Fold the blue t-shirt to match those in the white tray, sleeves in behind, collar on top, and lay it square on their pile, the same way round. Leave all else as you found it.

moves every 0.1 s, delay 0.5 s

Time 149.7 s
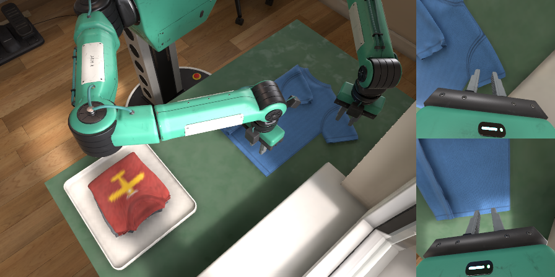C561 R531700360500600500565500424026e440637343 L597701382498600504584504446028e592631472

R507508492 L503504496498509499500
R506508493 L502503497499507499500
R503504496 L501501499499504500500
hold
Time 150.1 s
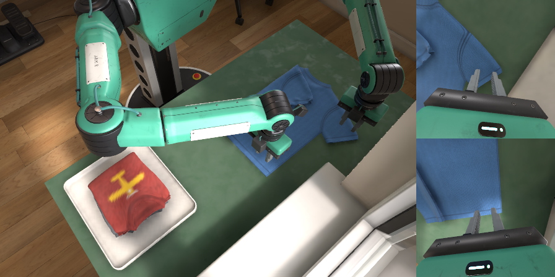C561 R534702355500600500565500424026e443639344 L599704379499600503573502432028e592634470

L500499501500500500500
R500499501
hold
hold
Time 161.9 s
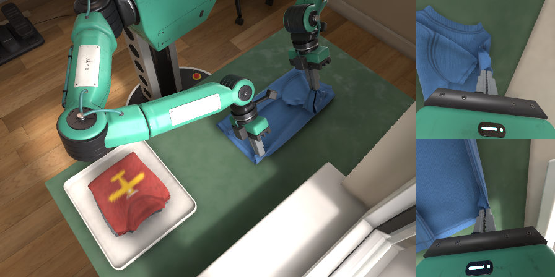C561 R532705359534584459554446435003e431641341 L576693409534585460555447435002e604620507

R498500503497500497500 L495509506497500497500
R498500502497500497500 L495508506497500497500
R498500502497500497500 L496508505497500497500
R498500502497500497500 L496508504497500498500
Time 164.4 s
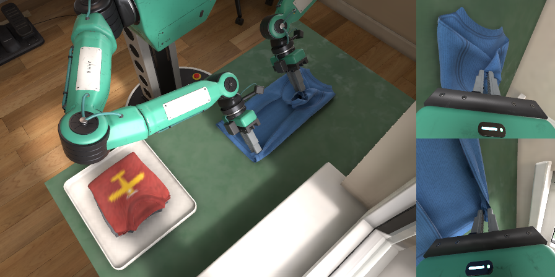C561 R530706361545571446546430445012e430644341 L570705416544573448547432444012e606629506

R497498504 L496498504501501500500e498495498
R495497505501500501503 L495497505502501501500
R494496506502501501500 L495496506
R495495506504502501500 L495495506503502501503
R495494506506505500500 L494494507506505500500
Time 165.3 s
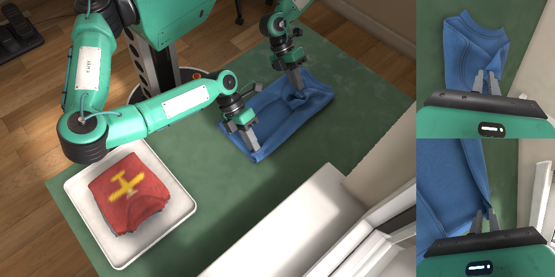C561 R528705364544573447546431443015e430643341 L568704418542575449547434442012e606626507

R497493504509509500505 L496491504509509500503
R498495502509510500500 L498493502509510499500
R500496501509511500500e505499501 L500494499509511499500
R502496500510512500500e505497501 L502496497509513500500
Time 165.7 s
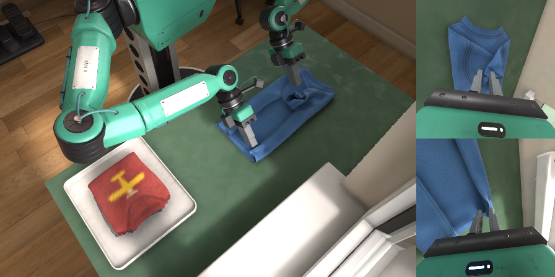C561 R526702366539579453540439432015e428642341 L565701421538580454541441430017e604620508

R504496500510513500500 L504496495509514500500
R505497499509514500500 L505496493509514500500e497492498
R506498499509514500503 L506495491509514500503
R506498498510514500500 L506496490509514500500
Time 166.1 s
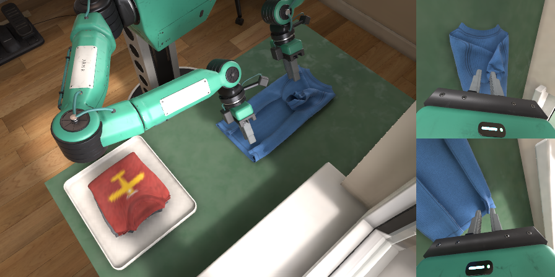C561 R525700367533585458529449419020e429641341 L564698422533586460529450418020e603615509

R505498497510514500500 L506497490509514500500
R506497497509514500500 L507497490509514500500
R506498498509514500500 L507497490509514499500
R505498498509514500500 L506498491508514499500
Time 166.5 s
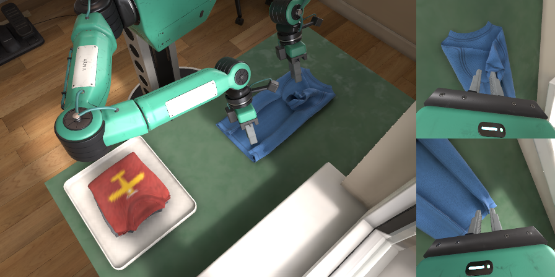C561 R527698367526590465511461409021e432641342 L566696419525591466511463408020e602612509

R504499497509514500500 L506499491508514500500
R503500497507514501500 L506499492507515501500e499502491
R503500496506515501500 L505500492506515502500
R503499497505515502500 L505500493505515502500
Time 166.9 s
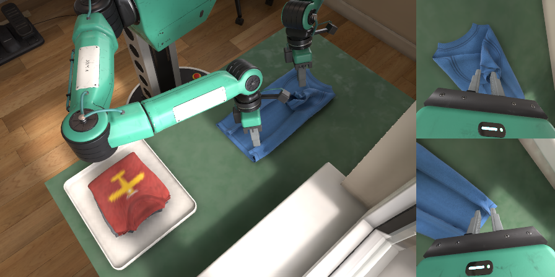C561 R530698365519595474491475404023e435643342 L569695415519595474491476403023e601611505

R503500497505514502500 L505501493505514502500
R504500497506515502500 L505501492505515502500
R503501497506515502500 L504502492505515502500
R503501497505515502500 L504502492505515502500
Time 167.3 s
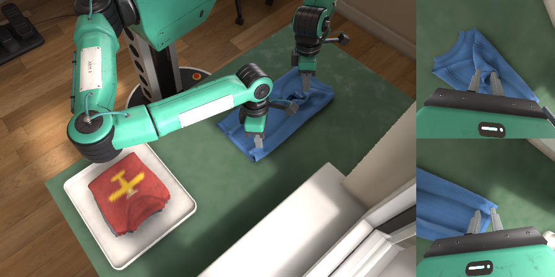C561 R532698364514597482470486405023e437644342 L572695411514597482470487406023e600612501

R503501496505515502500 L505502493505515502500e498506487
R502502497506514502500 L505503493506514502500
R502502497506514502500 L504503493506514501500
R502502496505515502500 L504504493505515502500
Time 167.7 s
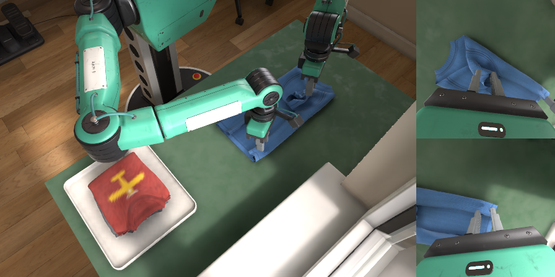C561 R533698362507599488450493414023e440645343 L574696407507599488450493414023e601616498

R502502497504512501500 L503504495504512502500
L502501498
R500499501500501500500 L500499500
R499498501
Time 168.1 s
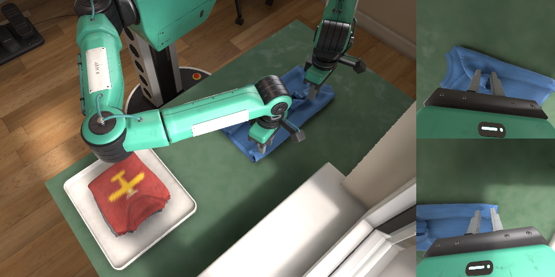C561 R535699360502600495433498426023e443647343 L576698403502600495433498426023e599619492

hold
hold
hold
R500499500 L499499501
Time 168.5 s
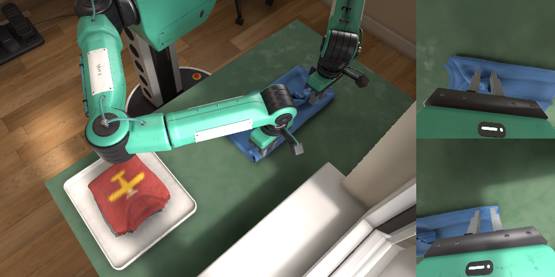C561 R535700359500600500423500436023e444648343 L578699401500600500423500436023e599621490

hold
hold
hold
R499502502500500500503 L499502501499500499500
R499506503499500499507 L499505502498500498500
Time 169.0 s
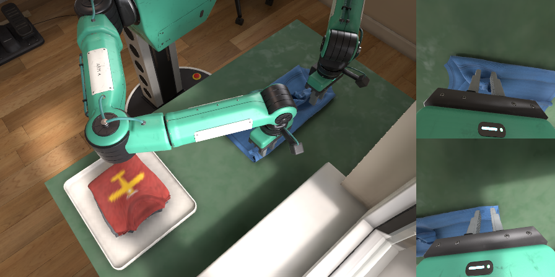C561 R535700359500600500423500436023e444648343 L578699401500600500423500436023e599621490

R499509504 L499508503497501497500
R499509504499500499504 L499510502497501497500
R499510504498500499500 L499511502497500497500e501502501
R499510504498500499500 L499510502497500498500e500500500
R498509504499500499500 L500508502497500498500e501502501
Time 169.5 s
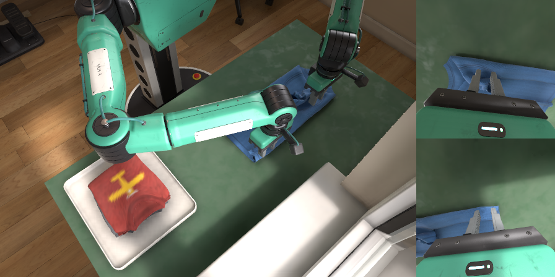C561 R535702359501600499423500436030e443648343 L577700401501600499423500436023e599621490

R499507503499500499500 L499507503498500498500
R499504502 L497504505498500498500
R499500502500500499503 L495501506
R498499502500500500503 L494499508499500499500
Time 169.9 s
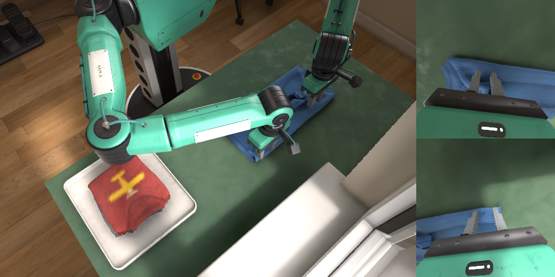C561 R535706361502600497423499436034e443650343 L577705402505600494423500436023e600622491

R498499502500500500500 L492499510499500499500
R498500502500500500497 L491500511498500499500
R498500502 L491500512498500499500
R498500502 L490500512499500498500
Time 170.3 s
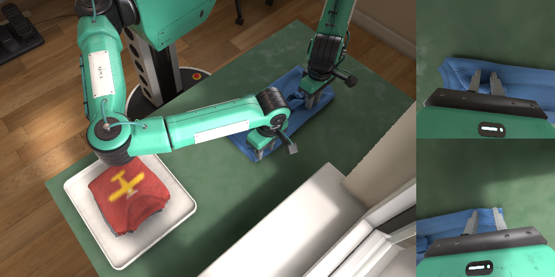C561 R535709361503600496423500436037e442651343 L576707404507599491423500436023e601622493

R498499503 L489500513499500498500
R498499503 L489499513498500498500e500495506
R498499502e500499500 L489499514498500498500
R497499502500500500503e500498500 L489500514498500498500
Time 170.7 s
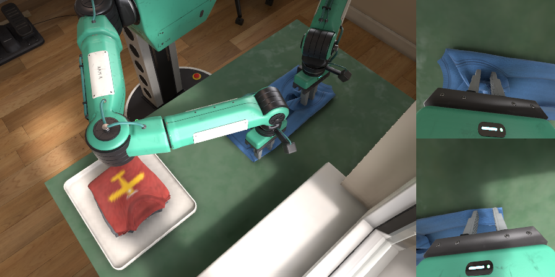C561 R534709362503600496423500436034e442651343 L573707408509599489423500436023e601621496

R497499503500500500503e500499500 L488500514498500499500
R498500503500500500497 L489499514498500499500
R498499502 L489499514498500498500
R498499502500500500490 L489500513
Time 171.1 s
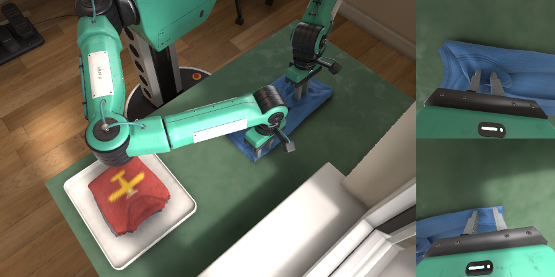C561 R534709363503600496423500436034e442651343 L569707414512598486423500436023e602619499

R498499502 L490500512499500499500
R498500502500500500510 L491499511498500499500
R498500502 L492499510
R498499502 L493500509499500499500
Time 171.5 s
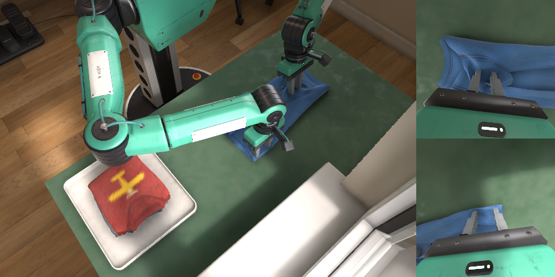C561 R533709364503600496423500436034e441651343 L564707419514597483423500436023e602617502

R498499502 L494500507
L496499504500500499500
hold
hold
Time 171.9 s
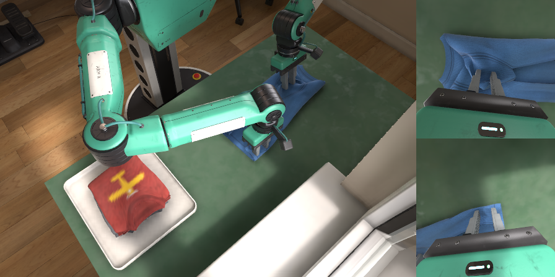C561 R532709364503600496423500436036e441651343 L561707424515597481423500436023e603617504

L500500501
L500499501500500500503
L500495501502498502500
L500490500504497503503
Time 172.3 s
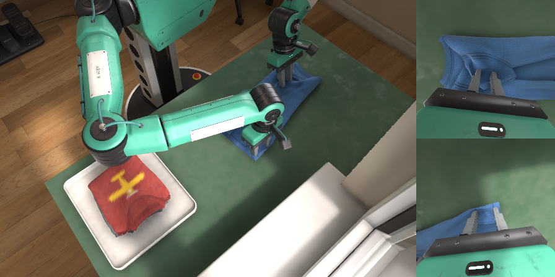C561 R532709365503600496423500436036e441651343 L559707426517597480423500436023e603617504

L500489499505496504500
L501491499505497505510e498497498
L502494498505497505500e499498498
L504495496505497505514e499501495
L507496492505498505500
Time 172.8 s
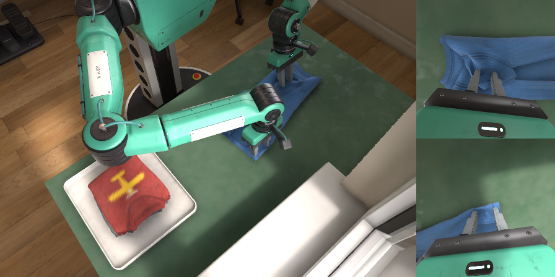C561 R532709365503600496423500436036e441651343 L559706426515597482424500435029e602616504

L510498489505498506513
L510499488505498506500
L509499490504498505500
L506501493
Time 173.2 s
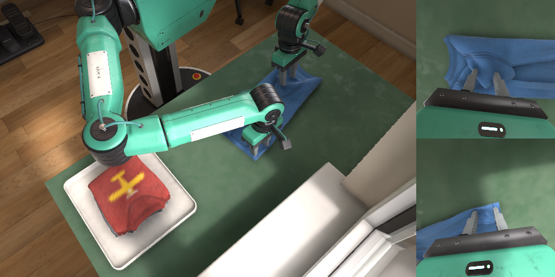C561 R532709365503600496423500436036e441651343 L560703425509599491427500431048e602615503

L504505496501499500500
L503508498
L502510499500499500500
L502507499
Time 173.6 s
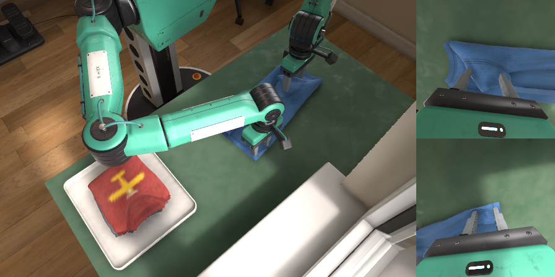C561 R532709365503600496423500436036e441651343 L564702420501600499429500429066e602618500

L503503498
L504500496e499499497
L504500495
L505499495
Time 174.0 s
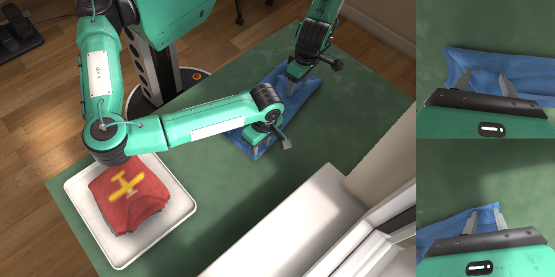C561 R532709365503600496423500436036e441651343 L566705418500600500431500428066e602620499

L506500495
L507499494
L507499494
L507499494
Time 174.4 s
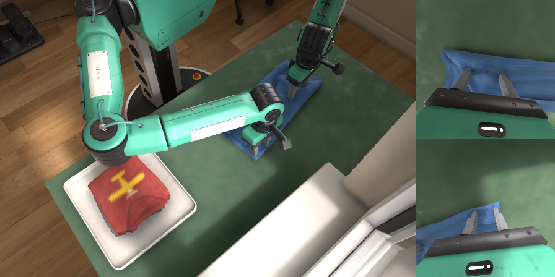C561 R532709365503600496423500436036e441651343 L568707417500600500431500428066e602620498

L506500494
L506500494
L506500495
L506500495
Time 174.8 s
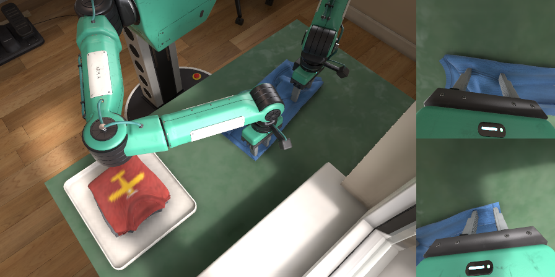C561 R532709365503600496423500436036e441651343 L571707414500600500431500428066e602622496

L505500496
L504499497
L503499497
L502499498e498499495
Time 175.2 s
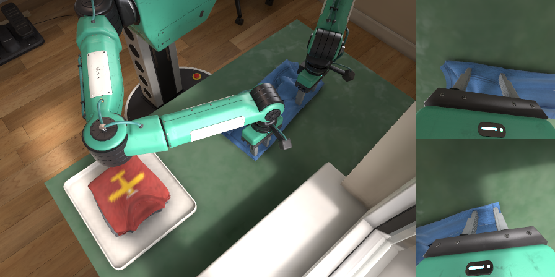C561 R532709365503600496423500436036e441651343 L574707411500600500431500428066e602623495

hold
hold
hold
hold
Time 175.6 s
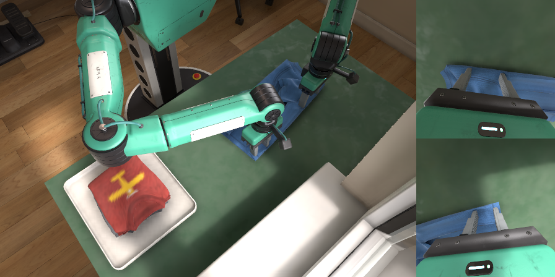C561 R532709365503600496423500436036e441651343 L576708409500600500431500428066e601624494

L501500500500501500500
L502500498499503499500
L503500497499505499500
R500500501 L503500497500505500500
L503502498500504500500
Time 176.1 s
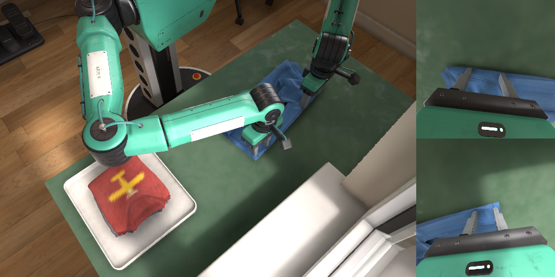C561 R532709365503600496423500436036e441651343 L576708408500600500431500428066e601623494

R499501500 L502503499
R499500500 L501502500500501500500
R499498501 L499499500500500500497
R499490501499499499500 L498492501501499501508
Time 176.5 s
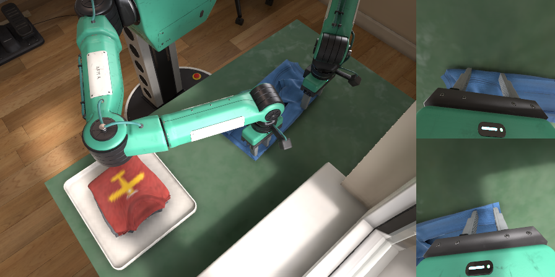C561 R532709365503600496423500436036e441651343 L577708407500600499427500431066e601624493

R498483502498498498500 L497484501501499501497
R498481503498498497500 L497481500501499501500
R497483503498498497500 L496482499501498501500
R495488504498498498500 L495486498501498501500e496493494
